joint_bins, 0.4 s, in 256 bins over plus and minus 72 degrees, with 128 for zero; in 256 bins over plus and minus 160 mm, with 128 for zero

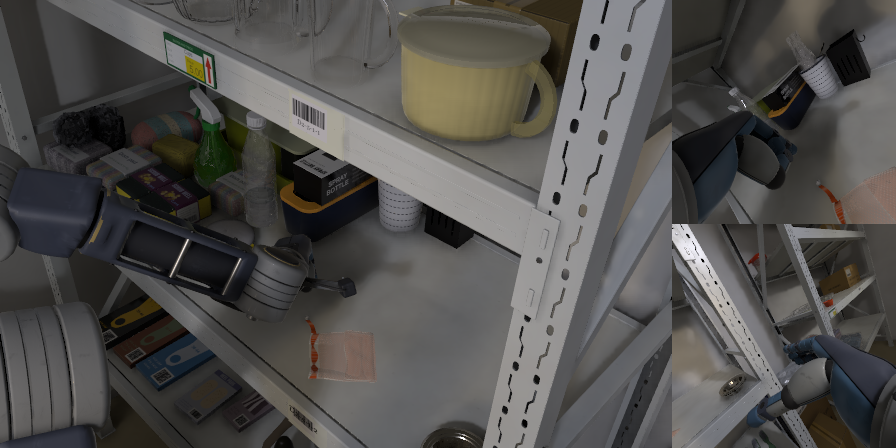R joints 76 23 -33 137 93 97 -78, 334 -473 100, 92 34 -18, 36 -93 11, 81, tips 13 -10 103, 18 89 104, 3 90 105, -11 90 102. L joints -68 27 -29 100 125 -59 -52, 671 -118 96, 41 10 -91, -59 -73 -34, 0, tips 18 -37 68, 15 -40 105, 5 -36 63, -8 -34 56. Torso joints 393. Camera 131 -701 779, 57 57 -59, 71 -70 2

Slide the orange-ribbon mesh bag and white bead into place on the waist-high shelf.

128 128 128 128 128 128 128 255 128 128 128 128 128 128 128 128 128 128 128 128 129 136 129 134 124 135 141 0 128 128 128 128 128 128 128 128 128 128 128 128 128
